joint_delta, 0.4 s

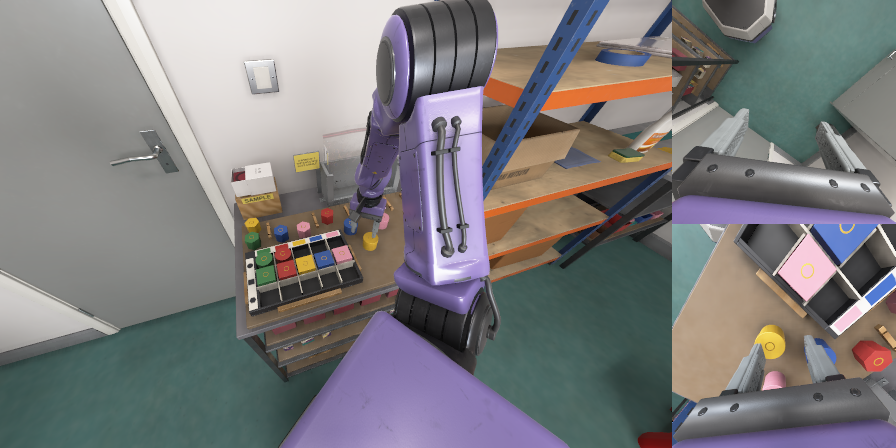R joints 157 12 -41 122 22 -38 27, 334 -485 853, 1 1 -100, 94 35 1, 56. L joints 165 -14 -38 98 49 -94 -12, 429 402 1100, 0 0 -100, 0 100 0, 94. Torso joints 663. Base. Head -50 47. Camera 101 -62 1379, 44 -53 -73, -77 -64 0

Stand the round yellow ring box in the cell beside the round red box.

R493536468489481518465500 L500500500500500501499500 B500500500
